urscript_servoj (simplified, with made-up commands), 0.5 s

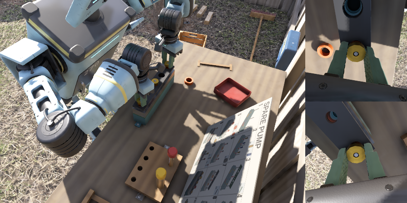R joints 127 30 -80 119 -78 99 -161, 396 -90 127, 0 0 -100, 95 -31 0, 27. L joints 155 40 -109 128 -66 78 158, 377 148 128, 0 0 -100, -98 22 0, 27. Torso joints 370. Base. Camera 735 -527 784, -35 53 -77, 84 54 -1
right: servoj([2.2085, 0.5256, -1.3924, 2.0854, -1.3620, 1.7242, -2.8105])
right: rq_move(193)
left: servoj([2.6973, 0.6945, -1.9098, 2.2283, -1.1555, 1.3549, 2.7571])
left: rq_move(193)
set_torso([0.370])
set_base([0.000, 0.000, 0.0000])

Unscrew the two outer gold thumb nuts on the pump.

right: servoj([2.2109, 0.5265, -1.3901, 2.0832, -1.3586, 1.7259, -2.8121])
right: rq_move(157)
left: servoj([2.6989, 0.6895, -1.9096, 2.2246, -1.1544, 1.3631, 2.7559])
left: rq_move(158)
set_base([0.000, 0.000, 0.0001])
